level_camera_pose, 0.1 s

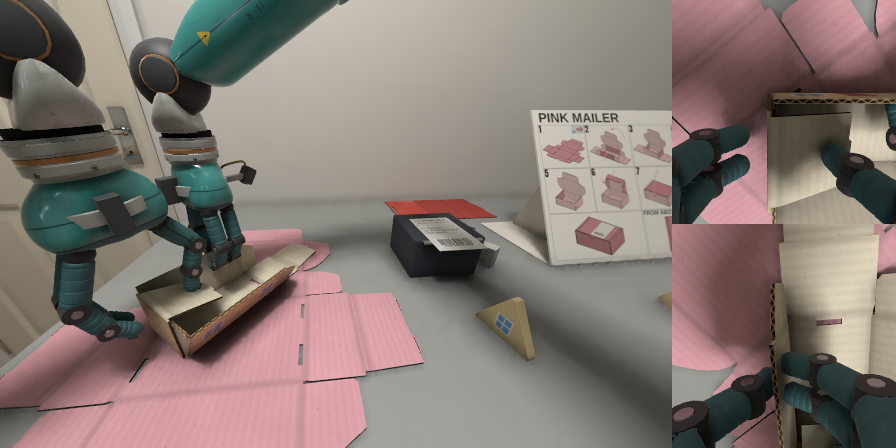R -182 194 293, -1 100 1, 83 1 -55, 0, tips 0 -9 144, 12 5 144, -12 5 144. L -201 186 195, 5 100 7, 55 -8 83, 49, tips 0 34 146, 12 -32 147, -12 -31 147. Base. Head -45 25. Camera 1049, 0 42 91, 100 0 0
R454549323499600501583501445000t500500500i500500500m500500500 L450546299505600507555492583049t500500500i500500500m500500500 B500500500 E500500

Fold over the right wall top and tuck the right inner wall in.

R455550323500600500583500445000t500518491i500488495m500489495 L451547300503600504554495584039t500495500i500505500m500505500
